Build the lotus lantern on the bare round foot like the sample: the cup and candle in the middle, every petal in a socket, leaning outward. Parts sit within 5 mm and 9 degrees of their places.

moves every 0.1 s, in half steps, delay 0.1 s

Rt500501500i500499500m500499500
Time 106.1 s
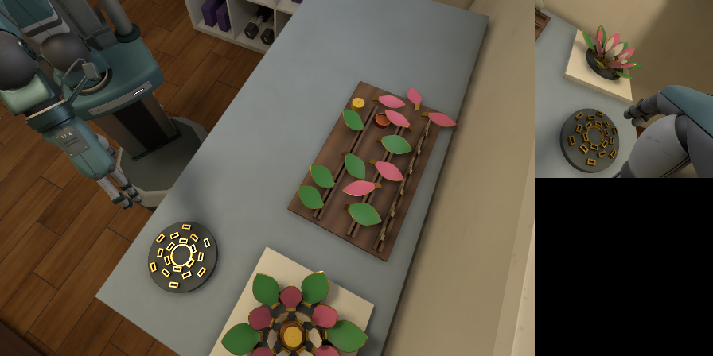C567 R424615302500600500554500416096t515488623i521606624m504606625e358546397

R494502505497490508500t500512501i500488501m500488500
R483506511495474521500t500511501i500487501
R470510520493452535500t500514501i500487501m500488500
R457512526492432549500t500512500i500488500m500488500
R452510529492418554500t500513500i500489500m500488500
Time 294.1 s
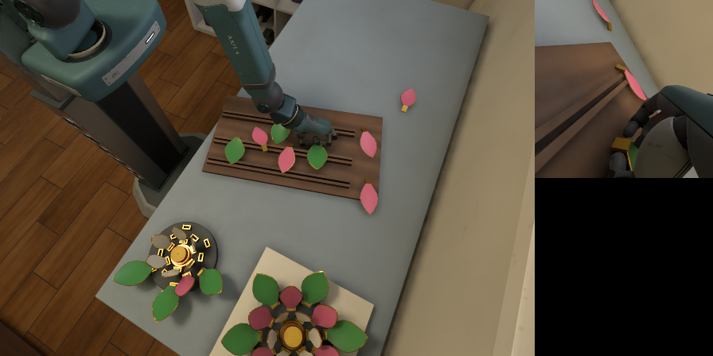C567 R529672348512598482599487494012t517528606i518567608m506544574e463542364

Rt501504500
Ri501495500
Ri501495500
Rt500501500i501495500
Ri500499500
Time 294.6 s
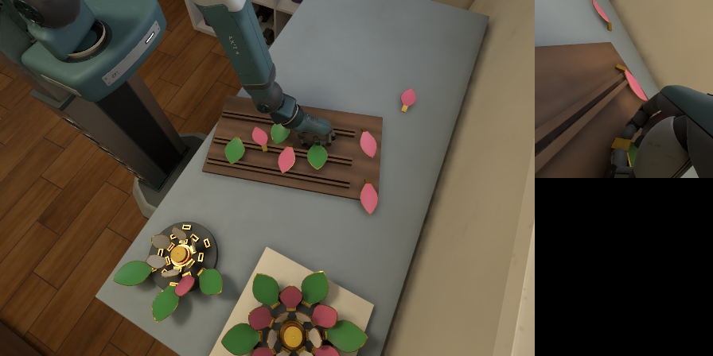C567 R529673348512598482599487494004t518532607i518559608m506544574e463542364

Rt500501499i500499499m500500499
Rt500503498i500497498m500500497
Rt501504497i501495497
Rm500500497
R500496500t501505498i501494498m500500497
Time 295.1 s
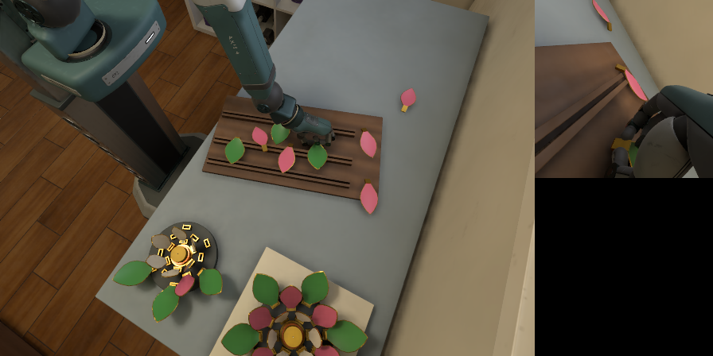C567 R529673348512598482599487494002t518534605i519558607m506544572e463542364

R500492500m500500497
R500484500m500500497
R500478500t500505498m500500497
R500470500
R500468500m500500497
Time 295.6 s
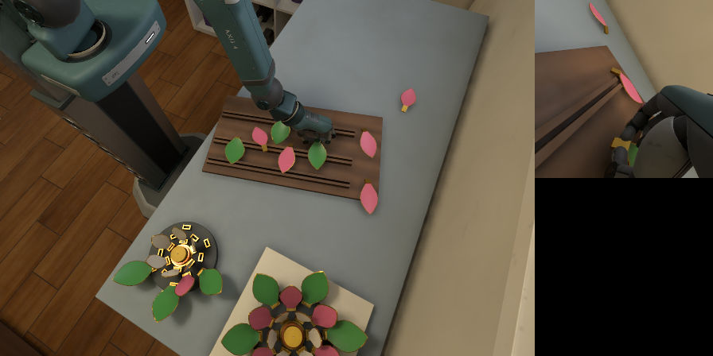C567 R529669348512598482599487494001t518534606i519557608m506544567e462540364

R500478500
R500492500m500500497
hold
hold
R498484483505508502500m500501499
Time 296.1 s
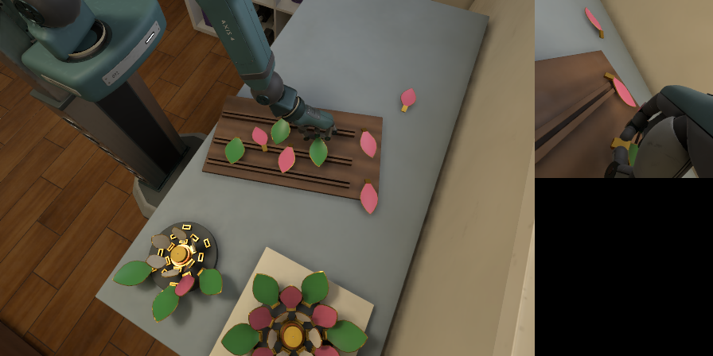C567 R529665348512598482599487494001t518534606i519557608m506544564e460536364

R499470462511518503500
R497476432522534507500
R495496411527542509500
R497522432520532508500
R497540468509514504500
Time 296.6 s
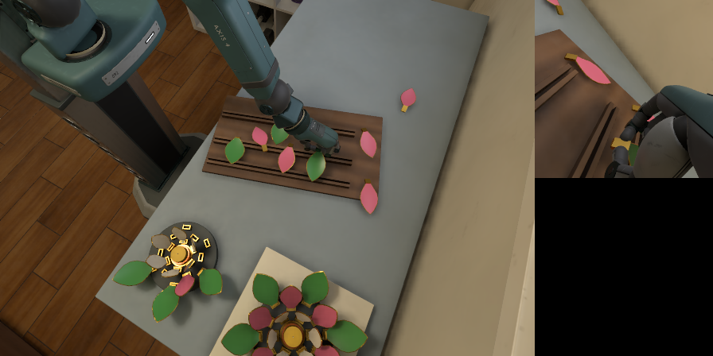C567 R528662334504600495595495469001t518535606i519557608m506545563e457534359

R497542490
R498536496499502498500
R498530496
R499528498500500500500t500503499i501496498
R500516500t500501500i500499500
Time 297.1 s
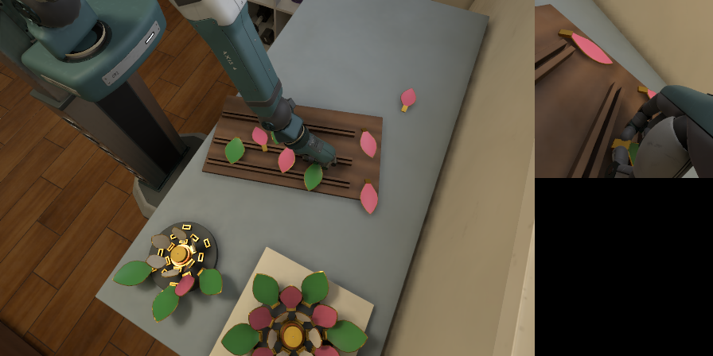C567 R528672332503600498594497465001t518535606i519557608m506545563e460542355

Rt500499500i500501500
R500500500t500496501i499503500
Rt500494501i499505499
Rt499493500i499508499m500499505
Rt499497500i499505500m500498507
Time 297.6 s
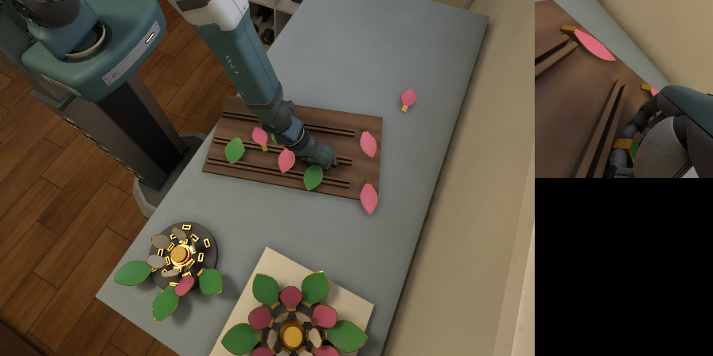C567 R528673332503600497594497465008t518530607i518561607m506545563e460543355

Rm500499509
Rt500502500
Rt500501500m500501504
hold
Rm500500502
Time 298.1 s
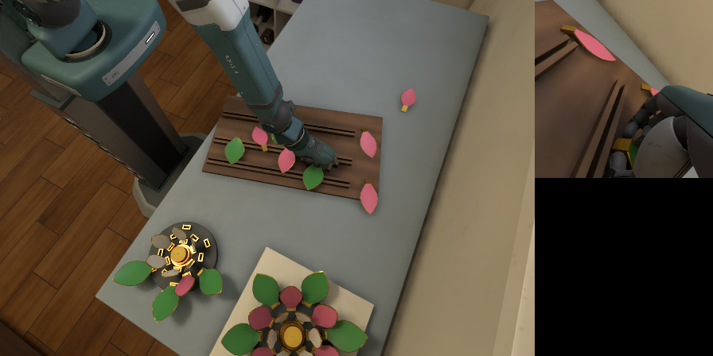C567 R528673332503600497594497465011t517528606i517565608m506544573e460543355

hold
R500496500t500499500i500501500
R500478500
R495458503
R474448520503502496500
R449450542504504495500
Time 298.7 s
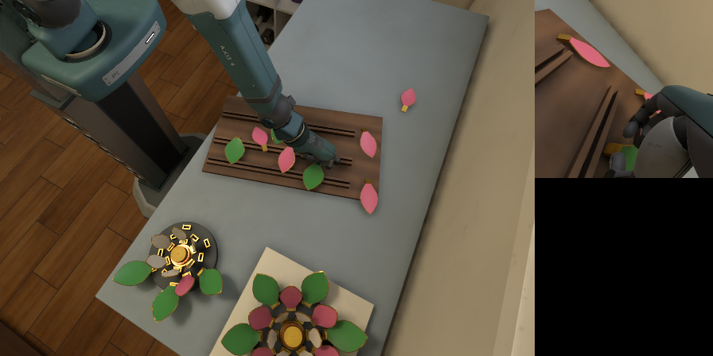C567 R527667333503600498594496465012t517528606i517566608m506543574e459540355

R426466563508504494500
R415484575510506493500
R424496566508504494500
R446500548505502497500
R473502527504500498500
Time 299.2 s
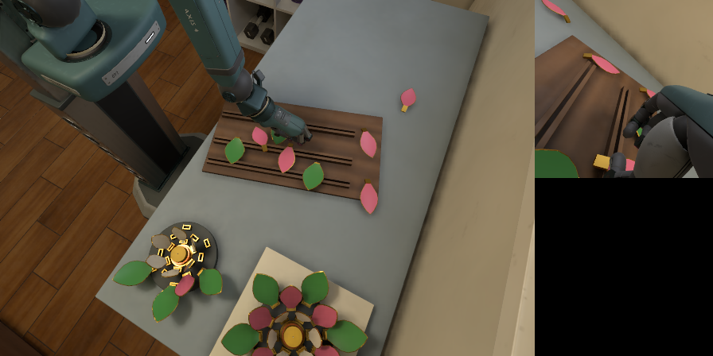C567 R509661348509599503592493461012t517528606i517566608m506543574e452527362

hold
hold
hold
R500486522503498501500
R500476552505494502500
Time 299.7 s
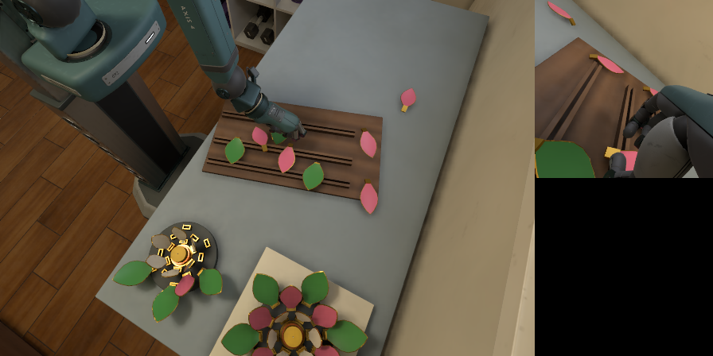C567 R507661351510599505592493461012t517528606i517566608m506543574e452526363

R496488585507488501500
R498514600508486503500
R500542574505490502500
R500558536503496501500
R499554512
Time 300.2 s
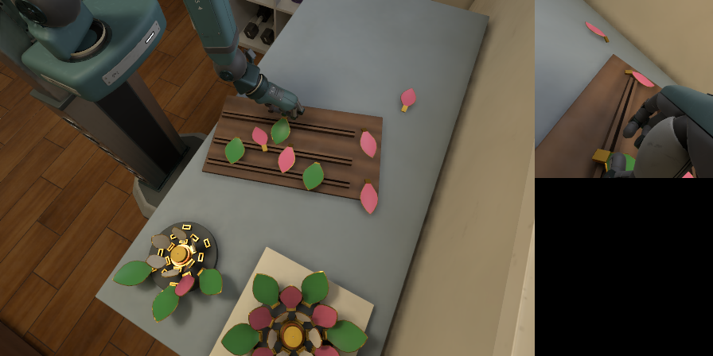C567 R506664370508599511595496469012t517528606i517566608m506543574e454526372

R499538503
R499520503
R500506500
R500500500500500500500
hold
Rt500505500i500495500
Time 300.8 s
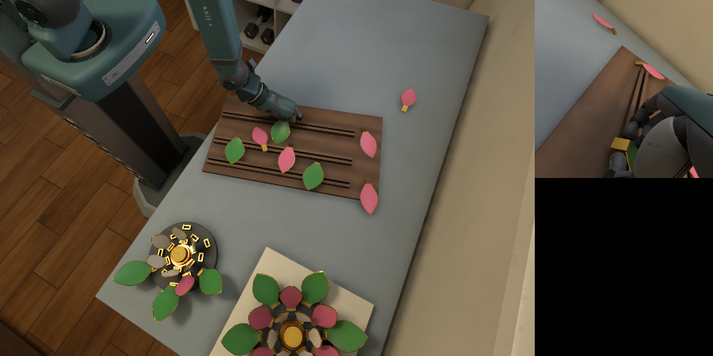C567 R506671371507599511595496469012t517528606i517566608m506543574e460533372

hold
Ri501495500
Ri501495500
Ri500495500
Rt500501500i500495500
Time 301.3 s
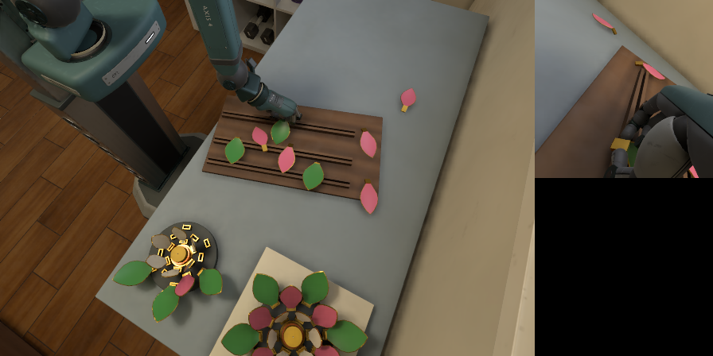C567 R506671371507599511595496469004t517533606i518560608m506543574e460533372

Rt500499500i500499499
Rt501501499i501498498m500500498
Rt501504498i501496497m500500497
Rm500500497
Rt501505498i501495498m500500497
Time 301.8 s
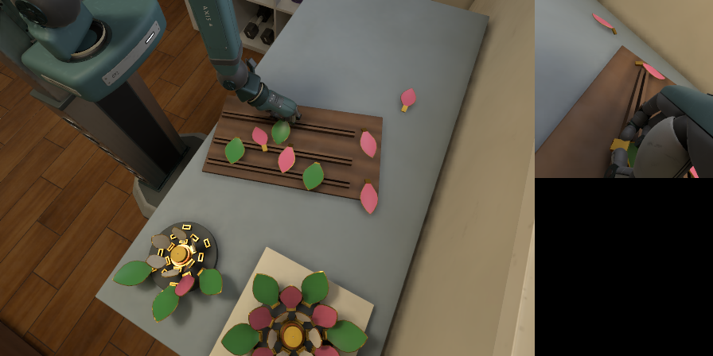C567 R506671371507599511595496469003t518533606i519558607m506543572e460533372

R500496500i501494498m500500497
R500492500t500505498m500500497
R500484500m500500497
R500478500m500500497
R500470500
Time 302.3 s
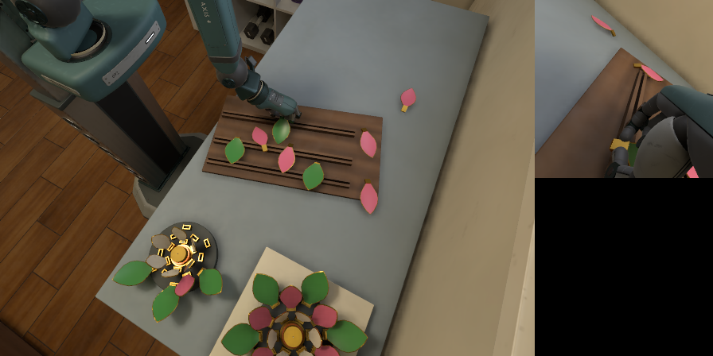C567 R506669371508599511595496469001t518534606i519557608m506544568e459532372

R499468498m500500497
R500478500
R500492500
Rm500501498
hold
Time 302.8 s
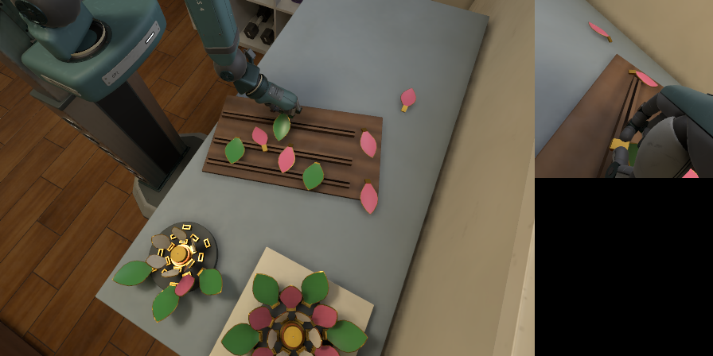C567 R506663371508599511595496469001t518534606i519557608m507544564e455527373

R500496500501502502500
R500480500506508504500
R502464499515518508500
R504466500530538518500
R508478498541558528500
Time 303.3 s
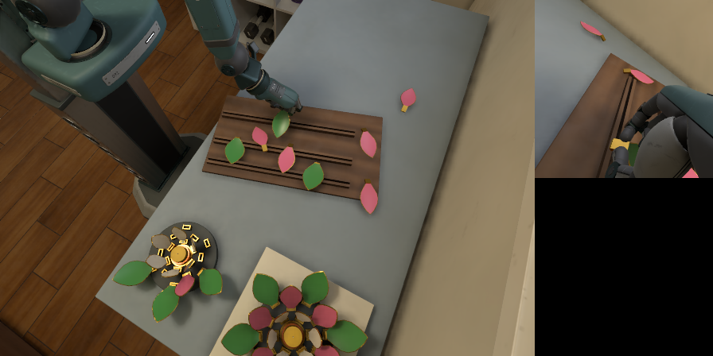C567 R506659371504598519591503460001t517534606i519557608m506545563e452523373

R510492497547572534500
R509500495544580538500
R507506492538586539500
R505506488532588540500
R502506486525590544500
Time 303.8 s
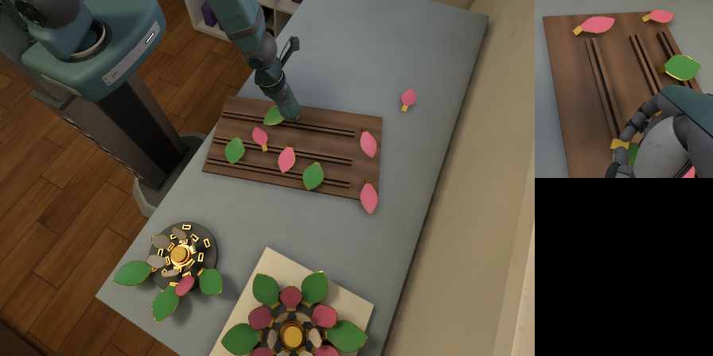C567 R508657371501584554538549422001t517535606i519557608m506545563e451522372

R500506482518592545500
R497504481509592545500
R494502480501590546500
R492500480496590549500
R491498478488588551500
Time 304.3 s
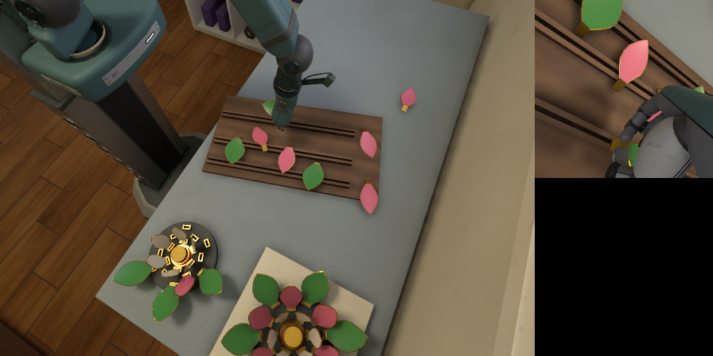C567 R508658367516582555449554433001t517535606i519557608m506545563e456529370

R487494480482586552500
R485494480474582554500
R485502480468578552500
R487516480467568549500
R491540487476542532500
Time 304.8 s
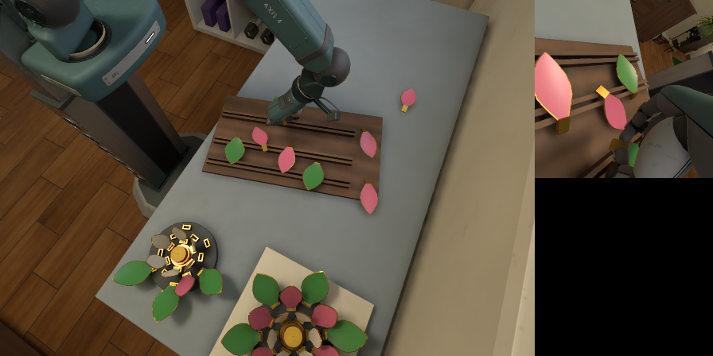C567 R504658360504597524401508487001t517535606i519557608m506545563e464543368

R495558494489516514500
R497554499497504504500
R500540500
R500532500
R500526500t501503499i501496498
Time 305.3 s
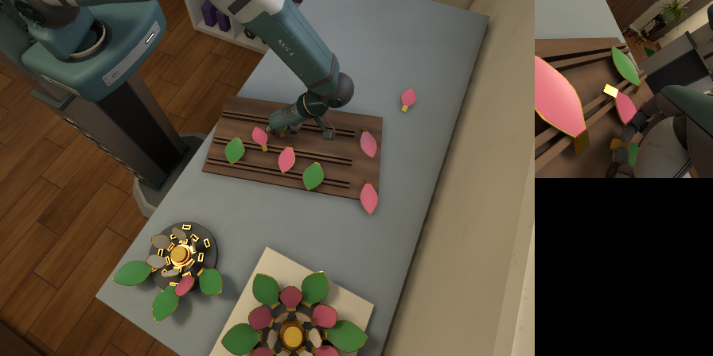C567 R503670358496599516400496500001t517535606i519557608m506545563e469558366

R500516500t500501499i500498499
Rt500499500i500501500
Rt500496500i500503500
Rt500494501i500505500
Rt500493502i499508500m500499505
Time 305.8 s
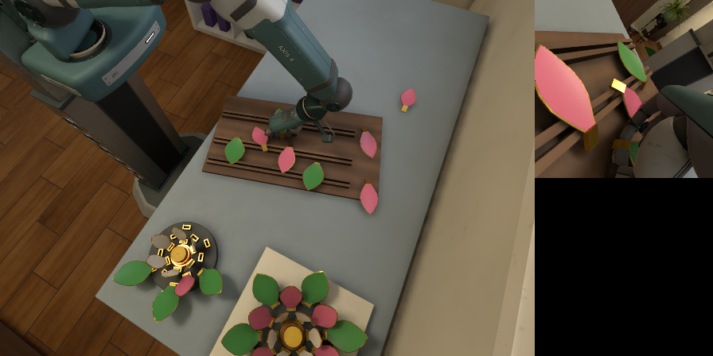C567 R503673358497599516400496500004t517532605i519559608m506545563e470561366

Rt500497501i499506500m500500506
Ri499503500m500501507
Rm500500506
Rm500499505
Rt500501500m500499504
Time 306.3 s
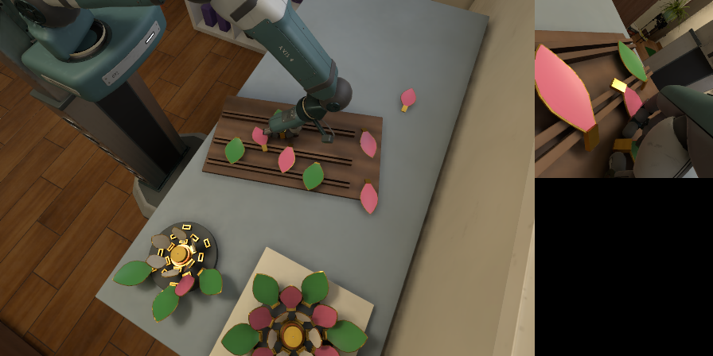C567 R503673358497599516400497500012t517528607i518565608m506544571e470561366

hold
hold
R500482500t500499500i500501500
R496464500
R481450498504498503500
R460450496507496505500
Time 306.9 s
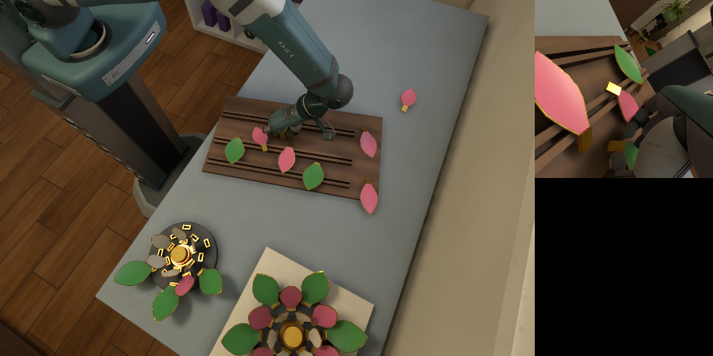C567 R503669358497599516400497500011t517528607i518566608m506544574e469558366

R427464493514494509500
R398480490519494511500
R392492490522494511500
R398496494522496511500
R420498498516498510500
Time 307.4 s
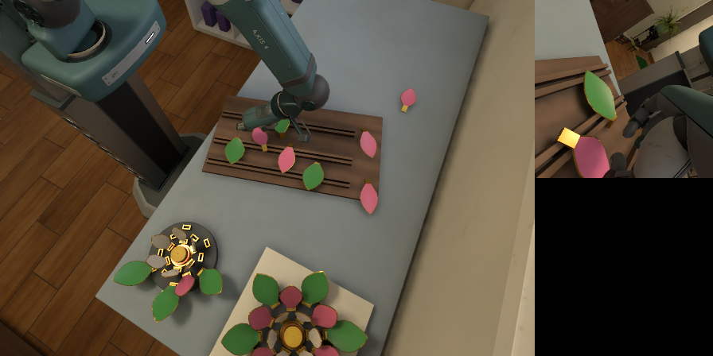C567 R483661356489595529401490494012t517528607i518566608m506544574e463544362

R445498502512498505500
R471500501
hold
R501500502501500502500
hold
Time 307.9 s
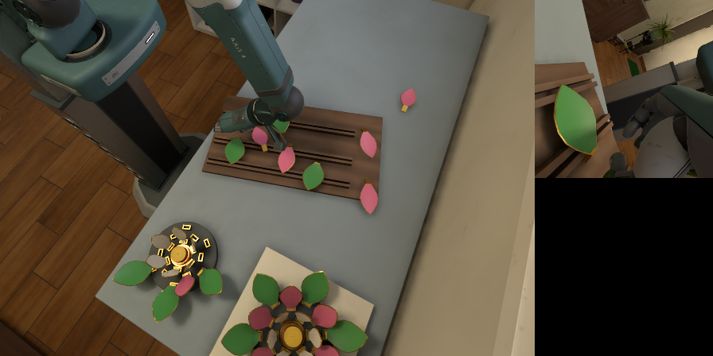C567 R470661356485592537401487492012t517528607i518566608m506544574e460540358

hold
R500518500503500501500
R499534498504498503500
R502538499506498504500
R502532499
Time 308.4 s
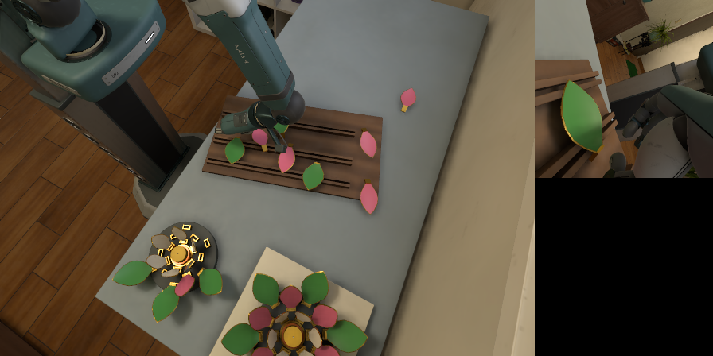C567 R470664356483591538401485491012t517528607i518566608m506544574e462544358

R500528500
R498522501500500500500
R500512500
R500504500
hold
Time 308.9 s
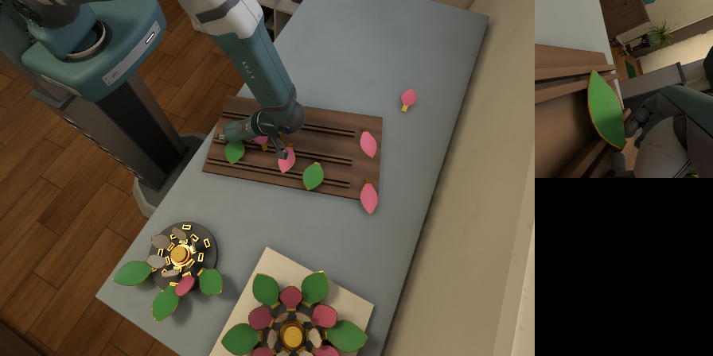C567 R470671356481590540402484490012t517528607i518566608m506544574e464550357

Rt500499500i499500500
Rt500505500i500495500
hold
hold
Ri501495500
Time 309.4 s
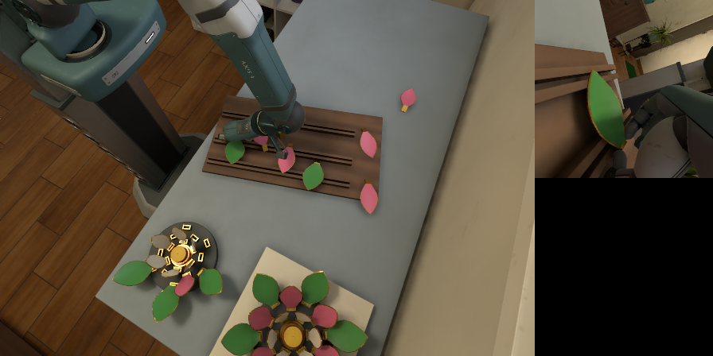C567 R470671356482590540402484490007t517531607i518563608m507544574e464550357

Ri501495500
Rt501497499i500499500
Rt501499499i500499499m500500499
Rt501502498i500497498m500500497
Rt501506498i501494498
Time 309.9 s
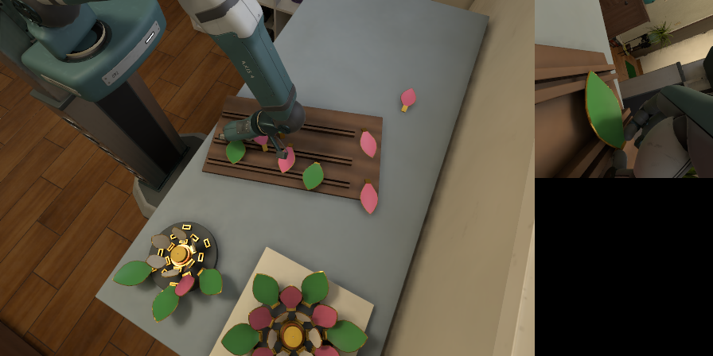C567 R470671356482590540402484490007t517531606i518561607m507544574e464550357

R499498498t501505498m500500497
R499492498t501505499m500500497
R499486498t501505498i501496499m500500497
R500478500t501504499m500500497
R500470500t500502499i500498500m500500497
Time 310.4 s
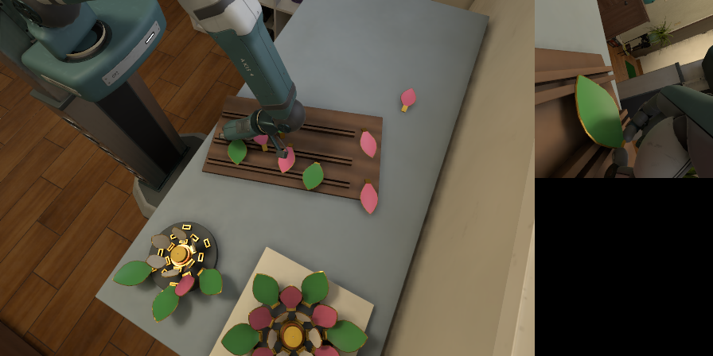C567 R470669356482590540402485490002t518533606i519558607m507544569e464549357

R500468500t500501500i500499500m500500497
R500478500m500501498
hold
Rt500502499i500497499m500500501
hold
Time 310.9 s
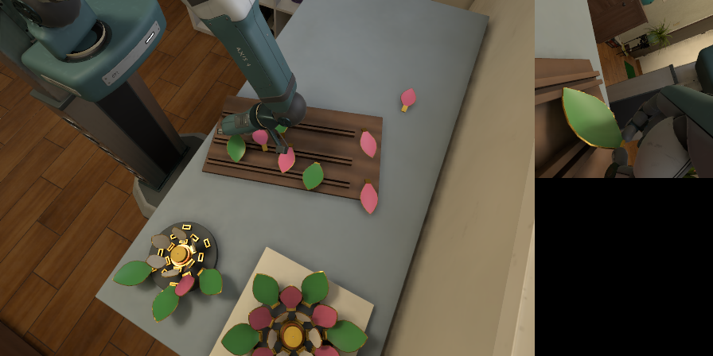C567 R470663356482590540402485490003t518534606i519559607m507544566e462544357

R500496500
R503480501503498496500
R507464501506492490500
R520462503514482479500
R530468505520470469500
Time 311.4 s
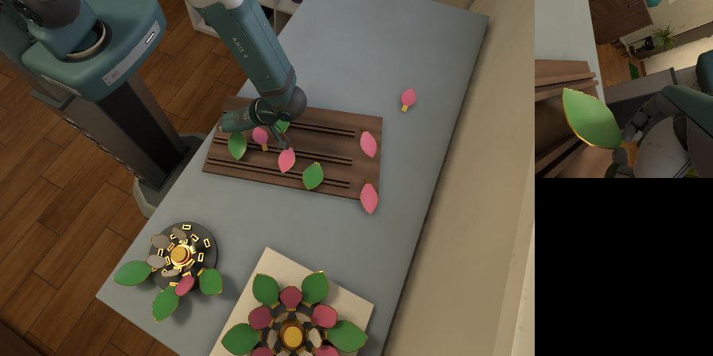C567 R471658356485589542402490485002t517534606i518558608m507544567e460540358

R537480506523464461500
R539492505523460461500
R540498504521458462500
R539502502518458461500
R539502502517456462500
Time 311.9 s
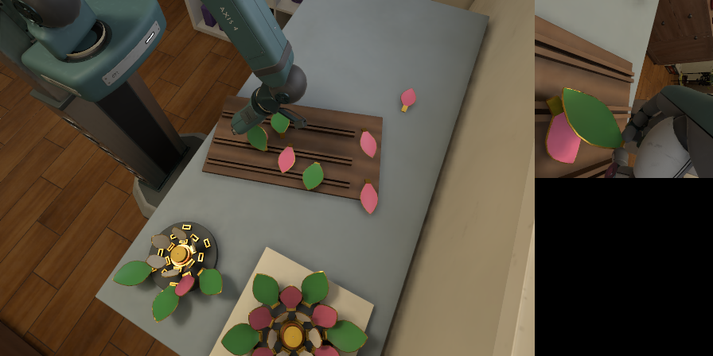C567 R481655359496582557416528454002t517534606i518558607m507544567e456531361

R538502503513454464500t501503499
R538502503511454465500t500502499
R537502501509452466500t500503499
R538502500507450465500m500500499
R536500500505450466500t501504498i501496498m500501498
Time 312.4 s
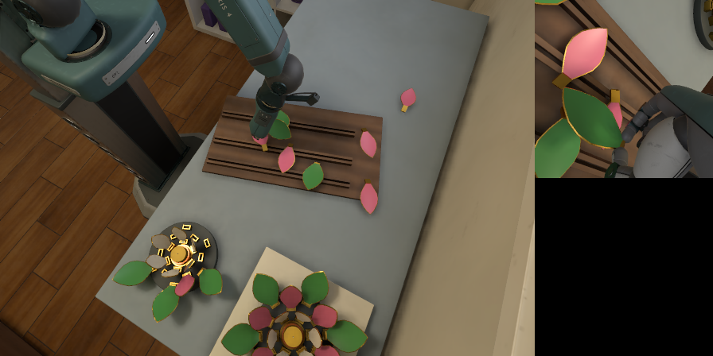C567 R492655360495576565455556430002t517534606i518558607m507544567e453527363

R536500500501450468500
R536498500500448469500m500501498
R536498500498448470500t500503499i500497499
R535498498494448471500
R534498496493448472500t500502499i500498499
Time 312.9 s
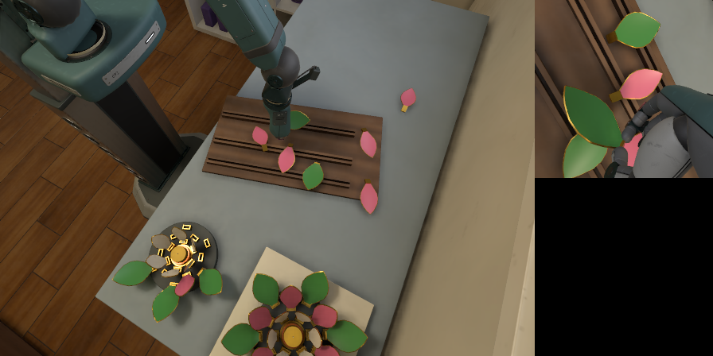C567 R501655360486578561509562422002t518534606i518558607m507545564e452525364

R534496496490448471500m500499501
R534496496488448472500t500503499i500497499
R534496496485450474500t500502499m500499502
R535494493482450473500t500503499m500500501
R535494493480450474500i501496498
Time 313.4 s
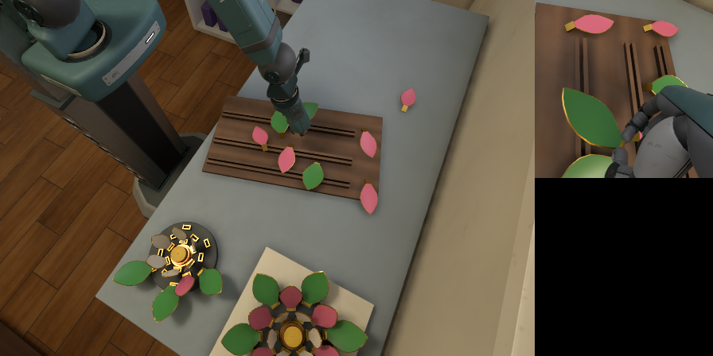C567 R510655358481588544558546433002t518534606i518558608m507544565e451524366

R535496493476450476500t501504498m500501498
R535498493475450477500t501505498
R534500492472452476500t501506497i501495497
R534502492470454477500m500500499
R534510492468454478500i501494497
